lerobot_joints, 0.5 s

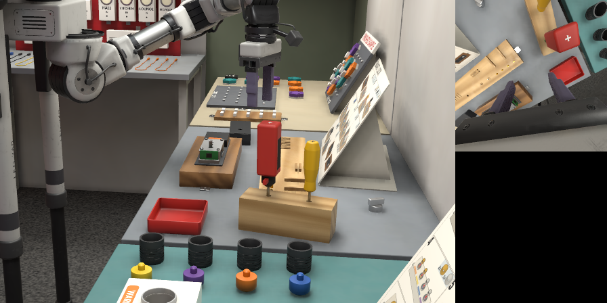R joints -42 112 73 105 -115 -99 -45, 673 -117 1116, 2 0 -100, -38 -93 0, 65. Torso joints 641. Base. Camera 719 -1506 1405, -8 96 -28, 100 9 2
{"j1.pos": -42.4, "j2.pos": 111.9, "j3.pos": 73.3, "j4.pos": 104.7, "j5.pos": -115.0, "j6.pos": -98.8, "j7.pos": -45.3, "grip.pos": 59, "t1.pos": 641.4, "forward.pos": 0.0, "left.pos": 0.0, "turn_left.pos": 0.0}

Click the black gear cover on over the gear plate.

{"j1.pos": -60.5, "j2.pos": 104.5, "j3.pos": 70.7, "j4.pos": 114.1, "j5.pos": -110.8, "j6.pos": -100.9, "j7.pos": -24.9, "grip.pos": 59, "t1.pos": 641.6, "forward.pos": -0.1, "left.pos": 0.0, "turn_left.pos": 0.0}
